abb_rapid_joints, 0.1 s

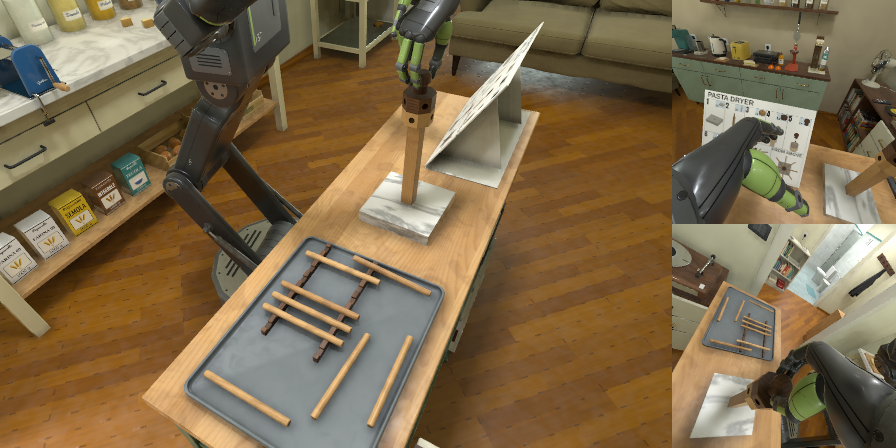R joints 124 12 -131 63 122 -115 157, 511 -204 1153, 0 2 -100, -56 -83 -1, 28, tips 15 25 124, 24 67 125, 6 69 125, -10 42 56, -22 41 51. L joints -44 141 53 130 55 -46 143, 465 55 1141, 21 -62 -76, -95 -31 -1, 96, tips 15 12 123, 21 -106 124, 4 -106 125, -13 -107 122, -28 -104 102. Torso joints 456. Base. Camera 589 -935 1486, -24 67 -70, 95 30 -3
T_ROB_R: MoveAbsJ [124.4,11.6,-130.7,62.7,121.8,-115.5,156.9], vmax, fine, tool0;
T_ROB_R: g_MoveTo 28.2;
T_ROB_R: Set_thumb [14.9,24.9,124.0];
T_ROB_R: Set_index [23.7,67.4,124.9];
T_ROB_R: Set_middle [5.5,68.8,124.7];
T_ROB_R: Set_ring [-10.4,42.5,56.0];
T_ROB_R: Set_little [-21.9,41.5,51.0];
T_ROB_L: MoveAbsJ [-43.8,140.6,52.7,130.3,54.5,-45.7,142.7], vmax, fine, tool0;
T_ROB_L: g_MoveTo 96.0;
T_ROB_L: Set_thumb [15.0,12.0,123.1];
T_ROB_L: Set_index [21.1,-105.7,124.2];
T_ROB_L: Set_middle [4.0,-106.2,125.3];
T_ROB_L: Set_ring [-12.6,-106.9,121.5];
T_ROB_L: Set_little [-28.2,-104.4,102.2];
Set_torso [455.8];
Set_base [0.0,0.0,0.0];

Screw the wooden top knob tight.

T_ROB_R: MoveAbsJ [124.5,11.6,-130.6,62.6,121.9,-115.7,156.9], vmax, fine, tool0;
T_ROB_R: g_MoveTo 31.4;
T_ROB_R: Set_thumb [14.9,21.9,124.0];
T_ROB_R: Set_index [23.7,69.4,124.9];
T_ROB_R: Set_middle [5.5,70.8,124.7];
T_ROB_R: Set_ring [-10.5,41.1,56.2];
T_ROB_R: Set_little [-21.5,41.5,51.0];
